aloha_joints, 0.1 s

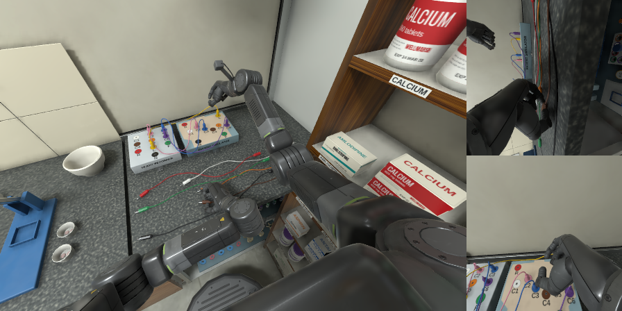R joints 56 12 -9 59 36 -63 30, 719 -183 172, 21 63 -75, 96 -27 4, 10, tips 17 29 107, 18 64 108, 7 43 74, -10 40 66, -22 39 59. L joints 35 -6 -82 93 -27 -112 31, 375 -50 5, 31 67 -68, -93 38 -5, 2, tips 18 -34 106, 19 -57 108, 6 -44 64, -10 -41 57, -22 -41 52. Torso joints 380. Base. Camera 67 -32 571, 62 -25 -74, -37 -93 0
[0.611, -0.101, -1.423, 1.621, -0.469, -1.956, 0.535, 0.02, 0.018, -0.034, 0.106, 0.019, -0.057, 0.108, 0.006, -0.044, 0.064, -0.010, -0.041, 0.057, -0.022, -0.041, 0.052, 0.981, 0.208, -0.158, 1.033, 0.633, -1.095, 0.530, 0.10, 0.017, 0.029, 0.107, 0.018, 0.064, 0.108, 0.007, 0.043, 0.074, -0.010, 0.040, 0.066, -0.022, 0.039, 0.059, 0.380, 0.000, 0.000, 0.000]

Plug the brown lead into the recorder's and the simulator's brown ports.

[0.647, -0.020, -1.424, 1.744, -0.348, -1.931, 0.472, 0.01, 0.018, -0.038, 0.104, 0.019, -0.052, 0.106, 0.006, -0.044, 0.063, -0.010, -0.042, 0.056, -0.021, -0.042, 0.051, 0.837, 0.224, -0.203, 1.259, 0.521, -1.012, 0.623, 0.10, 0.017, 0.030, 0.107, 0.018, 0.064, 0.108, 0.007, 0.044, 0.073, -0.010, 0.040, 0.065, -0.021, 0.040, 0.059, 0.381, 0.000, 0.000, 0.000]
